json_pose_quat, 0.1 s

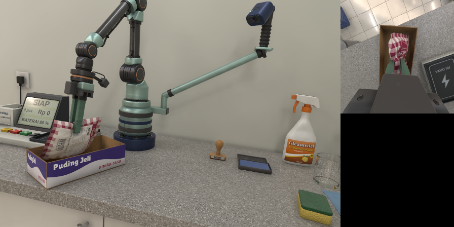R 305 -71 129, 17 -4 -98, -45 -89 -4, 16. Camera 901 355 326, -96 -22 -19, -24 97 8
{"arm": {"position": [0.305, -0.071, 0.129], "rotation": [0.001, -0.968, 0.233, -0.090], "gripper": 0.016}}

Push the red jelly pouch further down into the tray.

{"arm": {"position": [0.305, -0.071, 0.130], "gripper": 0.015}}
